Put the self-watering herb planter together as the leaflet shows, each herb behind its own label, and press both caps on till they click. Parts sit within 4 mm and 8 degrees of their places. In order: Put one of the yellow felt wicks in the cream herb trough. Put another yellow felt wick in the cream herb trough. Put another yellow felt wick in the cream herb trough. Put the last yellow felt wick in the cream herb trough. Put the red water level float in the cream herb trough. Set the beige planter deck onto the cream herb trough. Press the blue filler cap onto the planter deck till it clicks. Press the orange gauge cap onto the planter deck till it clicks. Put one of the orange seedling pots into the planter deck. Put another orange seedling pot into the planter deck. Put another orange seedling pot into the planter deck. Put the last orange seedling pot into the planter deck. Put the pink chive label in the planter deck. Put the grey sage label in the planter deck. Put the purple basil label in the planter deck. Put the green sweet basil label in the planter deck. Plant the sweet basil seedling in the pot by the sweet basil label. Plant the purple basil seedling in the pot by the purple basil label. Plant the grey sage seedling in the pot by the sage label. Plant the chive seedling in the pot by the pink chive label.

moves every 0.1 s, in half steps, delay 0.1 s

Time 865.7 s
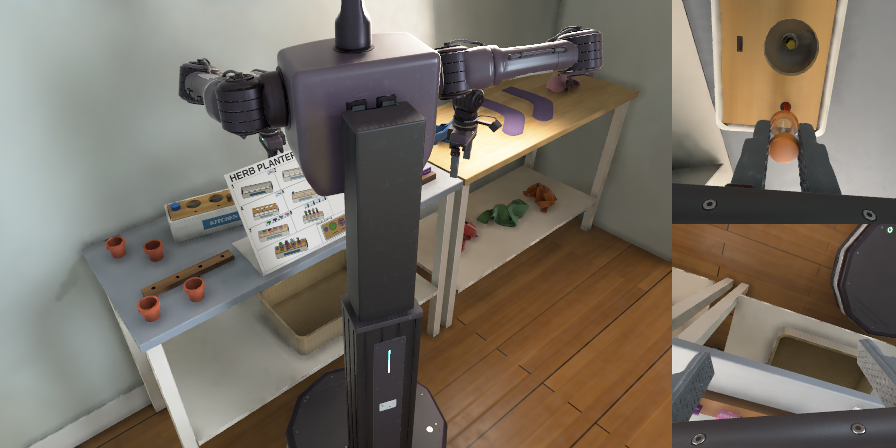C536 R586700586500600500452500412110e634601538 L443714615500600500460500591020e414616553

hold
hold
L498510496
L498520498
L498522498
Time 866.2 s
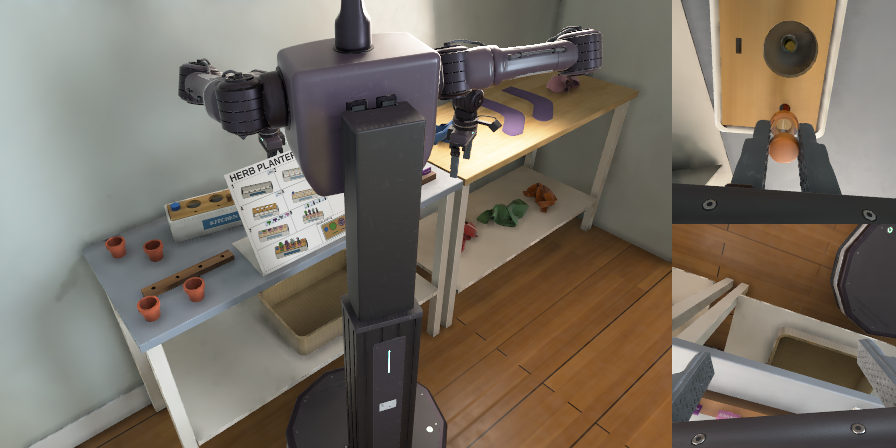C536 R586700586500600500453500412110e634601538 L442715615500600500460500591020e414616553

L498516498
L498516496
L500516496
L500514496
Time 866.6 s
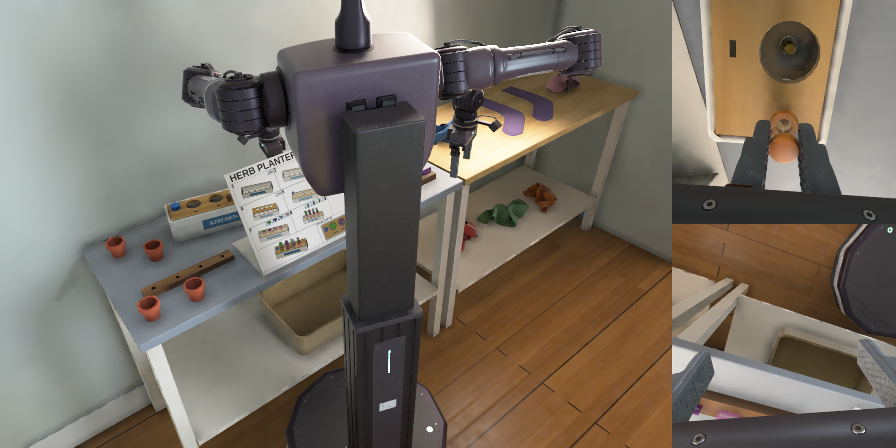C536 R586700586500600500452500412110e634601538 L442720615500600500460500591020e415619553

L500512498
L500512498
L500510496500500500500
L498514496
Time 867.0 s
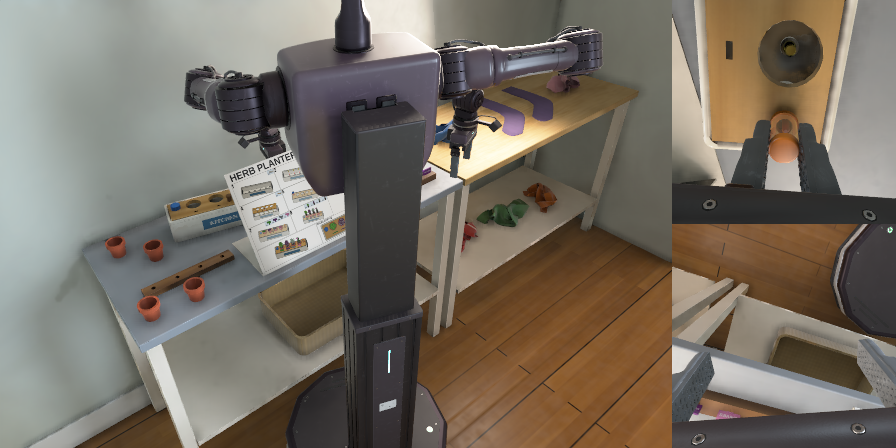C536 R586700586500600500452500412110e634601538 L442722615500600500460500591020e416620554

L498514496
L498516496
L498514496
L498506496
